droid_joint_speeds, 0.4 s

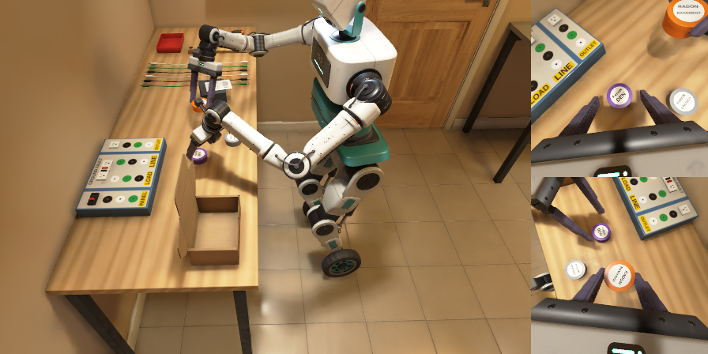R joints 62 30 -42 90 -114 96 -8, 577 -140 137, 27 32 -91, 77 -63 0, 68. L joints 54 17 -42 83 -128 85 -7, 603 49 66, 32 -38 -87, -76 -65 0, 96. Torso joints 358. Base. Camera 547 1110 990, -12 -68 -73, -98 19 -1

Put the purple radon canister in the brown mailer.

[0.01, 0.00, 0.00, 0.00, 0.00, 0.01, 0.00, 0.55, -0.10, -0.09, -0.05, -0.22, -0.10, -0.22, -0.11, 0.25, -0.003, 0.000, 0.000, 0.000]
